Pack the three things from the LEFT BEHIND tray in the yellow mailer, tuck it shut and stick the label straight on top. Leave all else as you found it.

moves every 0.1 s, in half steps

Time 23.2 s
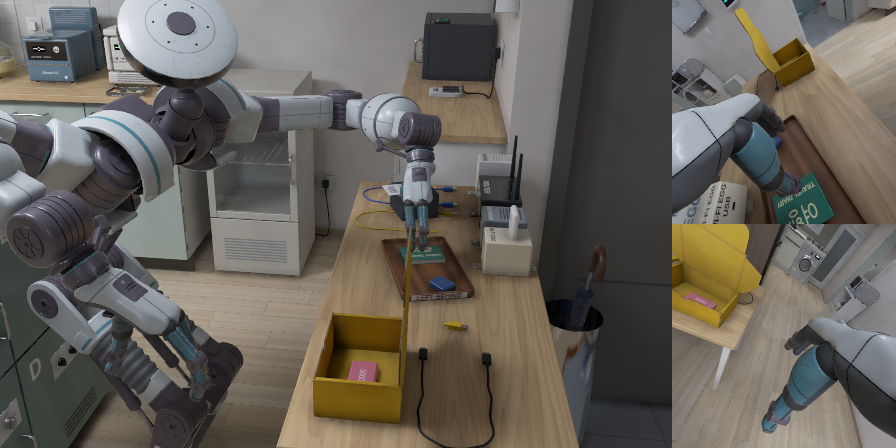C525 R435654453500600500595500469119t521486652i530630654m506630655e312560503 L545682626500600500499500600088t522496653i530388655m506388654e505641755

L536536585500494500500
L529548566
L517544540503498500500
L510536520503498500500
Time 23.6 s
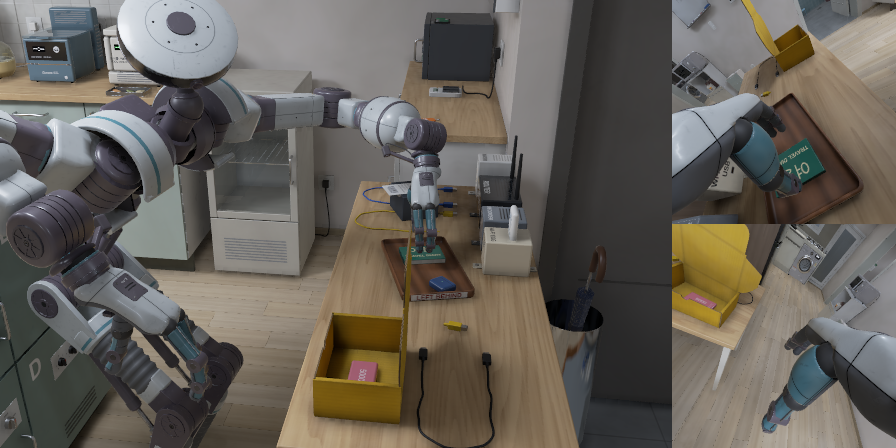C525 R435654453500600500595500469119t521486652i530630654m506630655e312560503 L551691641499600500496500600088t522496653i530388655m506388654e497641763

L504520505
L501508502
hold
hold
L496504505499496498500
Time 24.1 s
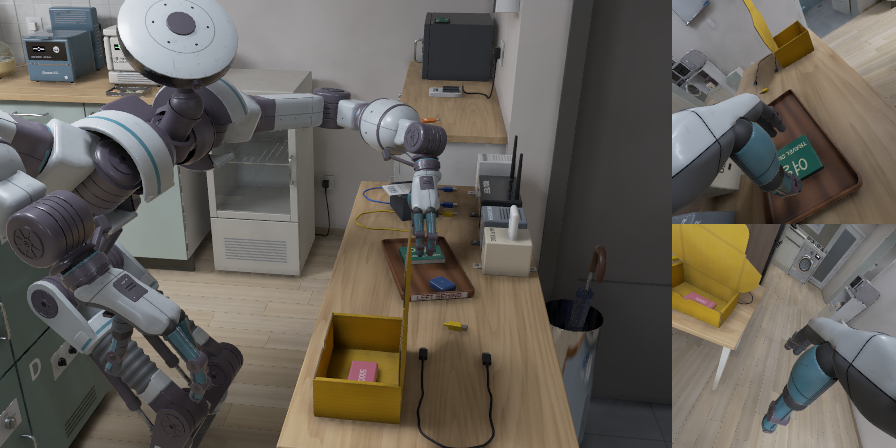C525 R435654453500600500595500469119t521486652i530630654m506630655e312560503 L551693641499600500495500600088t522496653i530388655m506388654e496642763

L494512509499492498500
L494524509499492498500e485494514
L498534507t500497500i500501500m500502500e494498505
L500534503500498500500t500494500i500505500m500505500
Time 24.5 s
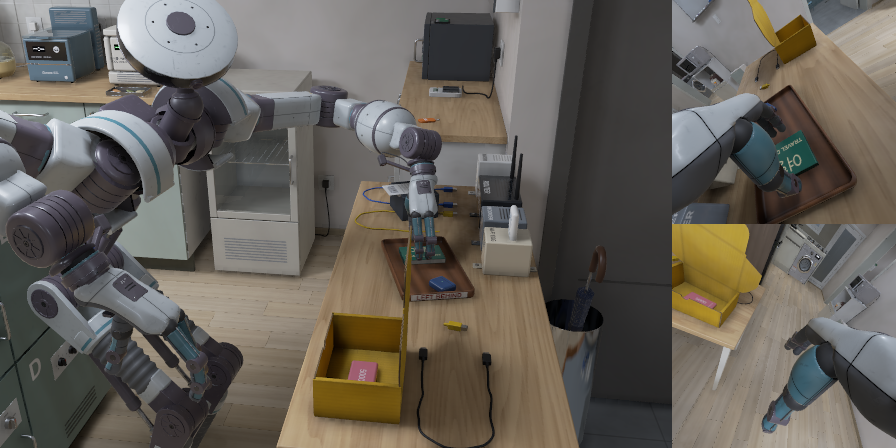C525 R435654453500600500595500469119t521486652i530630654m506630655e312560503 L551697643501600500491500600087t522496653i530388655m506388654e494641766

L500528500t500491500i500508500m500508500
L502514499t500490500i500510500m500510500
L501504502t500495500i500505500m500505500
Lt499500500i500499500m500500499
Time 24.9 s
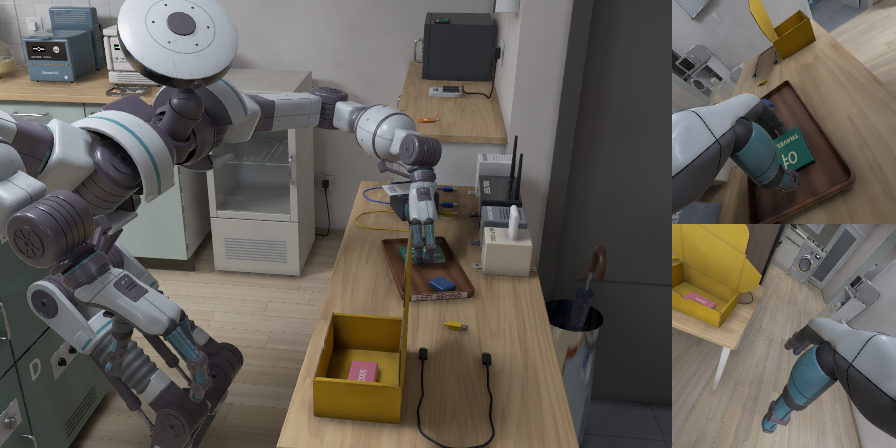C525 R435654453500600500595500469119t521486652i530630654m506630655e312560503 L551701643500600500490500600071t522488653i530397655m506397655e494642765

L500500500t500491500i500504500m500502500
Lt501482499i500511499m500505499
Lt502476498i500515499m500508499
Li500515499m500508499
Lt501476497i500516499m500510499
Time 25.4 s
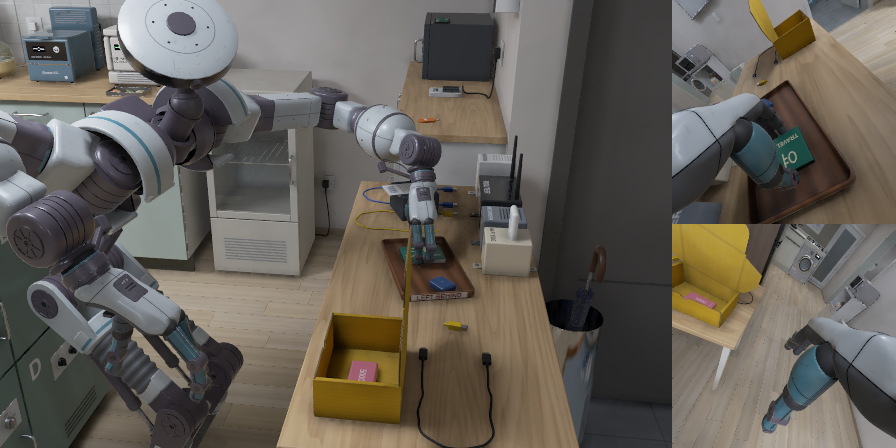C525 R435654453500600500595500469119t521486652i530630654m506630655e312560503 L551701643500600500490500600068t522486653i530398655m506397654e494642765

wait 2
L500490500
L499476498
L496454491
L488438477
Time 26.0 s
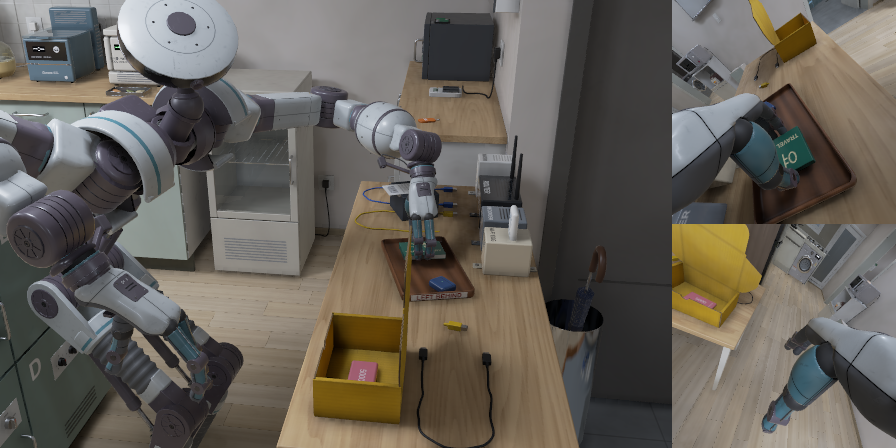C525 R435654453500600500595500469119t521486652i530630654m506630655e312560503 L551698643500600500490500600068t522486653i530398655m506397655e494641765

L476436451500504500500
L466446425500506500500e544498462
L458462407500506500500e555504446
L454470399500506500500e559510438
